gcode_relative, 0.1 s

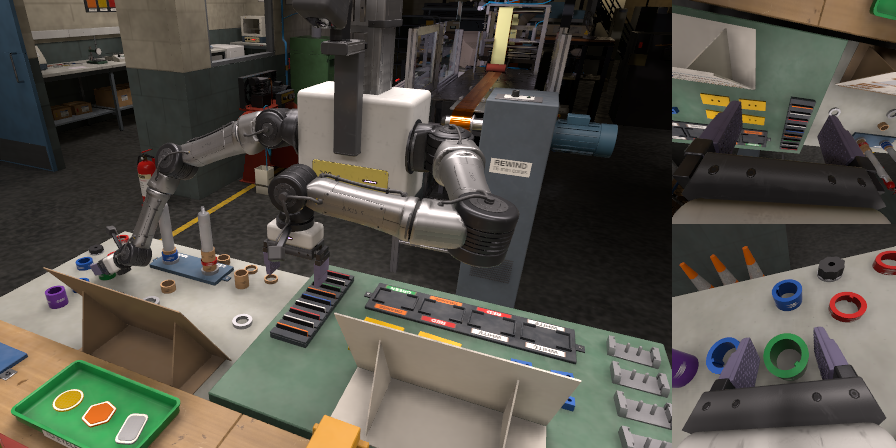R 218 -827 49, 0 -90 -44, -100 0 0, 68. L 446 44 388, 0 0 -100, 0 -100 0, 94. Base. Camera 1111 425 865, -82 -37 -44, -42 91 2

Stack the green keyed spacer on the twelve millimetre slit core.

T1 G91 G1 X0.0 Y-0.8 Z-3.0
